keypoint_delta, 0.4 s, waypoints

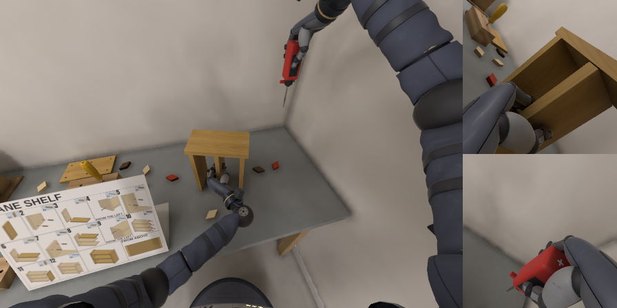R 199 186 572, -1 100 0, -25 0 97, 34, tips 25 29 122, 23 79 125, 4 78 125, -12 65 120, -27 73 109. L -49 531 429, 9 0 100, 100 1 -9, 9, tips 16 -33 124, 21 -56 126, 4 -57 125, -12 -57 121, -28 -57 109. Base. Head 0 47. Camera 670, 0 73 68, 100 0 0

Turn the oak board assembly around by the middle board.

R498499499497501514504501485t501546472i498464489m501488497r500500500l500500500 L500500500491499501508499500t508445460i497537478m501516492r500505498l500502499
